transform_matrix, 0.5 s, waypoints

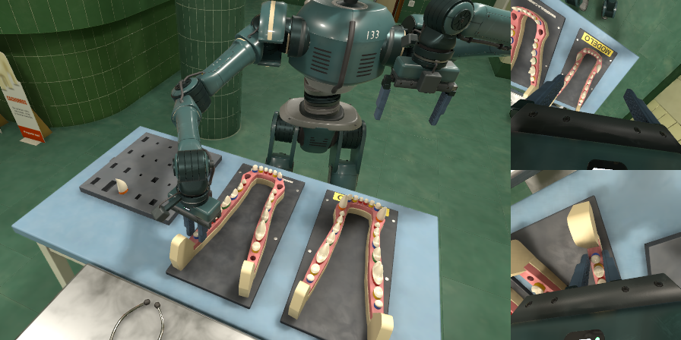R 574 -338 43, 0 0 -100, -43 -90 0, 24. L 416 100 319, 0 0 -100, 0 100 0, 110. Base. Camera 1074 -199 677, -76 -2 -64, -8 99 6
right matrix: 0.904 -0.427 -0.002 0.574 -0.427 -0.904 -0.002 -0.338 -0.001 0.003 -1.000 0.043; gripper: 0.024
left matrix: -1.000 0.000 -0.001 0.416 0.000 1.000 0.000 0.100 0.001 0.000 -1.000 0.319; gripper: 0.110
base: 0.000 0.000 0.000

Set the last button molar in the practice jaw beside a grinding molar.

right matrix: 0.905 -0.426 0.000 0.571 -0.426 -0.905 -0.002 -0.339 0.000 0.002 -1.000 0.054; gripper: 0.030
left matrix: -1.000 0.000 0.000 0.417 0.000 1.000 -0.001 0.100 0.000 -0.001 -1.000 0.320
base: -0.001 0.000 0.000
